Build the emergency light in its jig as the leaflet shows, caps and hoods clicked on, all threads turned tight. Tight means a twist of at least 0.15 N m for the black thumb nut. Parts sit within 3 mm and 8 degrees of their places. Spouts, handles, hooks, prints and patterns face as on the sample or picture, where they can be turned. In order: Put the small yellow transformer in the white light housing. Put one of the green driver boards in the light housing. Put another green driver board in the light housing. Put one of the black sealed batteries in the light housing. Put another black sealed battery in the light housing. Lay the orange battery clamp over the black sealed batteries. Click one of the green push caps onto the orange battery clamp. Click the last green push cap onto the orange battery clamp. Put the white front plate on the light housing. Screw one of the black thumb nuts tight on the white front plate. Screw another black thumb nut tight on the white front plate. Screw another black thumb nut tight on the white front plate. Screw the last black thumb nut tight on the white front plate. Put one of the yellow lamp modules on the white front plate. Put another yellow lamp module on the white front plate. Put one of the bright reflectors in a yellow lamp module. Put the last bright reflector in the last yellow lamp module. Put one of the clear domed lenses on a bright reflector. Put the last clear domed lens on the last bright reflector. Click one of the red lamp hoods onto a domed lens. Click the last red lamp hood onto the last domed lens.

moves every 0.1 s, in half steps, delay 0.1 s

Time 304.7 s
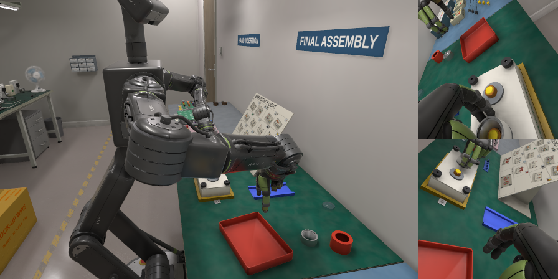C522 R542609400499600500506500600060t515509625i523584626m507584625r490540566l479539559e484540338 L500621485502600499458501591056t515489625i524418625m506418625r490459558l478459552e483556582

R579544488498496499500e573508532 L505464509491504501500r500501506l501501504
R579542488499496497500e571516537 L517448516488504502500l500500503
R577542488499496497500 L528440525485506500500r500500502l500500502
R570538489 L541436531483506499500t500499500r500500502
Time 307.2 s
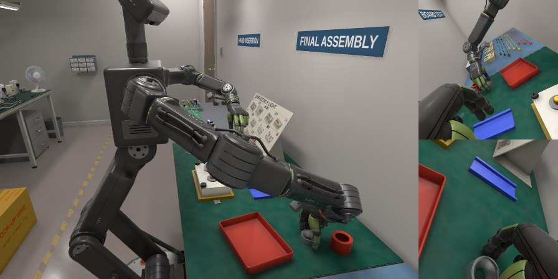C522 R573636396499600500501500600060t515509625i523584626m507584625r490540566l479539559e511554357 L528593503499593464470534589057t515489625i524417625m506417625r490460566l479461560e469544592

R499498502
Rt500505500i500496500m500495500
hold
R497500501t500505500i500495500m500495500
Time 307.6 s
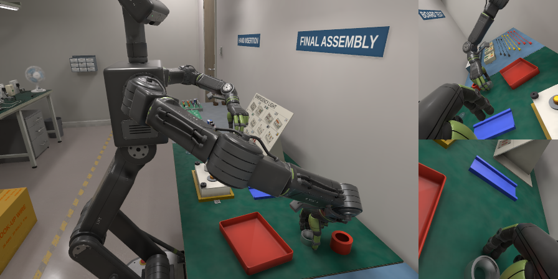C522 R573636396500600499501501600056t515511625i523583626m507582625r490540566l479539559e511554357 L528593503499593464470534589057t515489625i524417625m506417625r490460566l479461560e469544592

Rt500504500i500495500m500495500
Rt500504500i500495500m500495500
Rt500504500i500495500m500495500
Rt500504500i500495500m500495500
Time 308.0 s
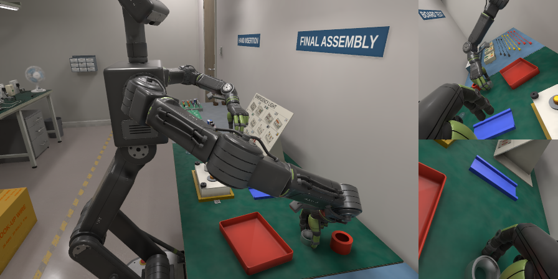C522 R573636396500600500501500600045t515516625i523577626m507576625r490540566l479539559e511554357 L528593503499593464470534589057t515489625i524417625m506417625r490460566l479461560e469544592

Rt500504500i500495500m500495500
Rt500501500i500499500m500499500
Rt500507499i500498499m500498499r500500499l500500499
R498494499t501513498i500495499m499496498r500500497l500500497
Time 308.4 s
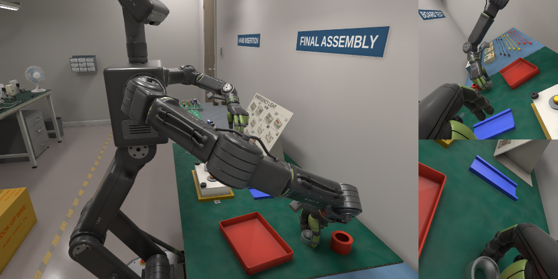C522 R573636396500600500501500600042t515517625i524574626m507573626r490540566l479539559e511554357 L528593503499593464470534589057t515489625i524417625m506417625r490460566l479461560e469544592

R496478500t501516497i499493499m499494498
R491460507r500500497e497474488
R476450525t501515497i499491498m500492498r500500497l501501497
R458452543500502500500
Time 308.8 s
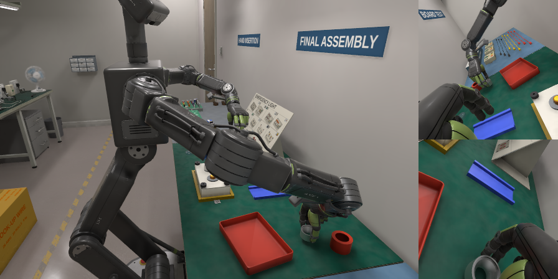C522 R571630398500600500501500600039t515519624i523574626m506573625r490540562l479539556e509549354 L528593503499593464470534589057t515489625i524417625m506417625r490460566l479461560e469544592

R440462559r500500497
R431472568500502500500r500501497l500500498
R427478573500504500500
R427482573
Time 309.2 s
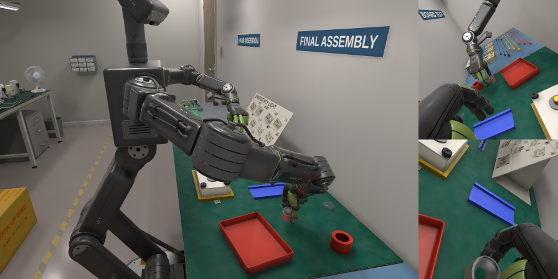C522 R557623412500600499503501600039t515518624i524573625m506572625r490541558l479540553e503545348 L528593503499593464470534589057t515489625i524417625m506417625r490460566l479461560e469544592

R427484573502502501500i499492499r500501498l500501498e495488496
R427484573502502501500e499484497
R427484573
R427484573500502500500t501516497r500501499l500501499
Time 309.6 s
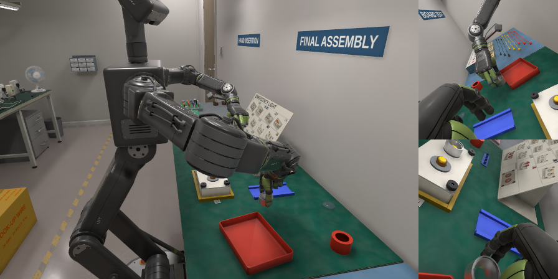C522 R541620427500600500504500600039t515518624i524573626m506572625r490542557l478541551e502542347 L528593503499593464470534589057t515489625i524417625m506417625r490460566l479461560e469544592

R427484573500504500500 L497498501
R427484573
R427484573502502501500
R427484573502504501500
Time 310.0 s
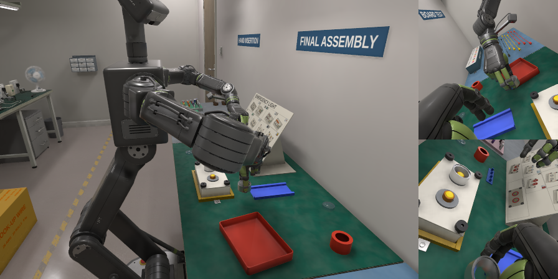C522 R525617443500600500506500600039t515518624i524573626m506572625r490543556l478542551e507542351 L528593503499593464470534589057t515489625i524417625m506417625r490460566l479461560e469544592

R427484573
R428486571
R431488568500504500500e548526556
R438490563e546530561
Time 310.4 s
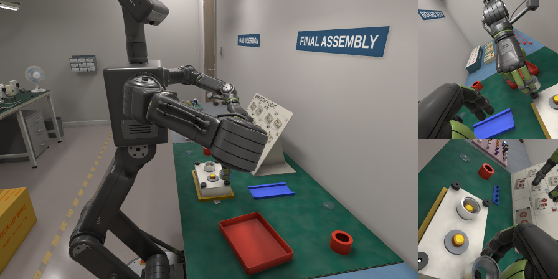C522 R510614458499600500508500600039t515518624i524573626m506572625r490543556l478542551e516547361 L528593503499593464470534589057t515489625i524417625m506417625r490460566l479461560e469544592

R450496550
R463502536502502501500
R479502517
hold
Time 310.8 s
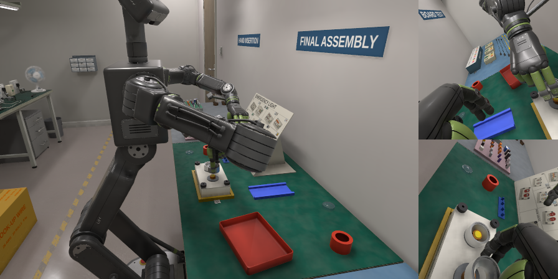C522 R502614466499600500509500600039t515518624i524573626m506572625r490543556l478542551e521553369 L528593503499593464470534589057t515489625i524417625m506417625r490460566l479461560e469544592

hold
hold
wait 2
R499500497
hold
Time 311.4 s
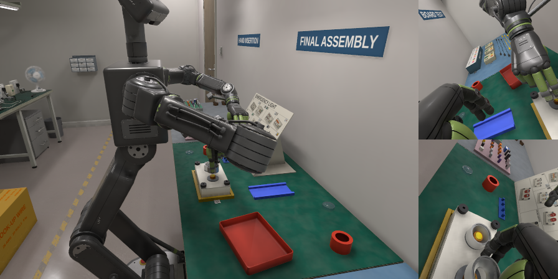C522 R502614466499600500509500600039t515518624i524573626m506572625r490543556l478542551e521553369 L528593503499593464470534589057t515489625i524417625m506417625r490460566l479461560e469544592

hold
R499498497498500499500
hold
hold
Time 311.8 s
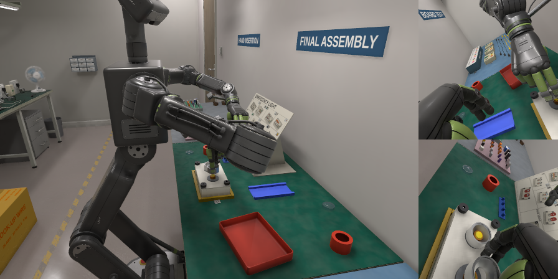C522 R502615466499600500509501600039t515518624i524573626m506572625r490543556l478542551e521553369 L528593503499593464470534589057t515489625i524417625m506417625r490460566l479461560e469544592

R497510501
R497520501
R497522501
R497520501
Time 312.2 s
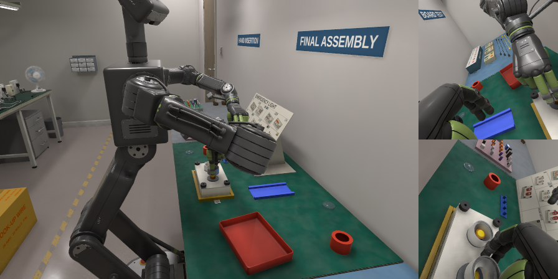C522 R502617466499600499509501600039t515518624i524573626m506572625r490543556l478542551e521555370 L528593503499593464470534589057t515489625i524417625m506417625r490460566l479461560e469544592

R498518499
R498514499
R498512499
R498510499
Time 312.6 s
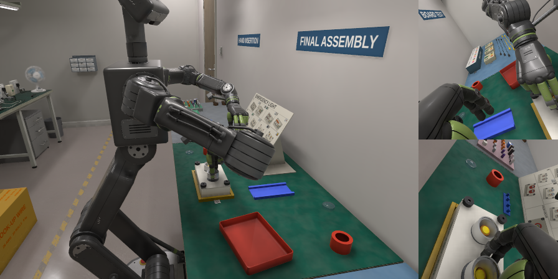C522 R502621466499600499509501600039t515518624i524573626m506572625r490543556l478542551e520558370 L528593503499593464470534589057t515489625i524417625m506417625r490460566l479461560e469544592

hold
hold
Rt501512498i499494499m500495499 L487494510503500499500t500499500i500501500m500501500
R498498499t500504500i500498500m500498500 L473494521505502498500t500494500i500503500m500503500r500500499l500500499
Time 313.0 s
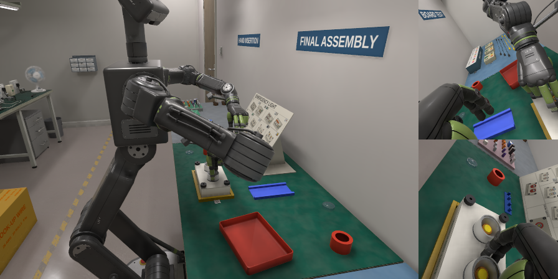C522 R502622466499600500509500600039t515518624i524573626m506572625r490543556l478542551e520558370 L527593503500593464470534589057t515489625i524417625m506417625r490460566l479461560e468544592

Rt500499500i500501500m500501500 L456506536507504499500t500499500i500501500m500501500r499500500l500499500
R498496499t500497500i500503500m500503500 L444524548512504498500r499500500l500500501
Rt500495500i500505500m500505500 L439536556512504498500r500500501l500500501
R498494499t500492500i500509500m500510500r500500503l500499503 L435540559512504498500
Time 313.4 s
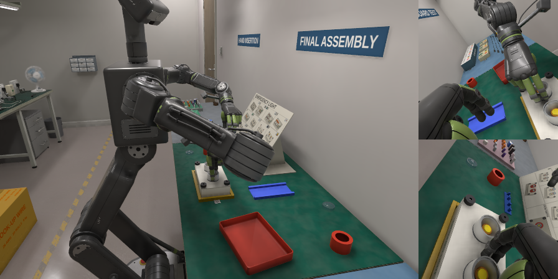C522 R502622466499600500509501600044t515516625i524575626m506574625r490543556l478542551e520558370 L518596512500596471473528592054t515487625i524419625m506419625r489460566l479461560e456543597

R500482496502498501500t500495500i500507500m500508500r500499504 L433542558513504499500
R503466488506498502500t500498500i500504500r500498507l501498506 L431542559513506499500
R512456468509496504500m500501500r500499504l501499503 L433542558513506499500
R522450449511494505500r499500504 L433544558513504499500
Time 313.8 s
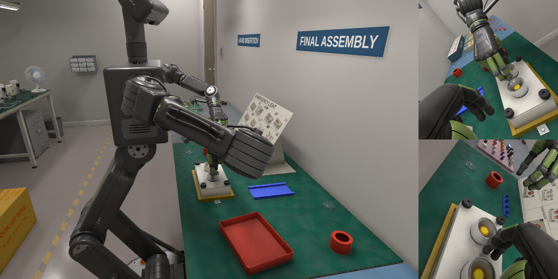C522 R503617465498600502508498600057t515510625i524583626m506583625r490541562l478540555e518552364 L504606526500598480476520595054t515488625i524419625m506419625r490460567l479461560e440542599

R535450439513494506500r500500502l500500502 L434542557513504499500
R547450442515494506500r500500502 L435540555512504498500
R559442460517494507500r500500502 L436542557511504500500
R565432485517494505500l500500502 L435544559513506501500
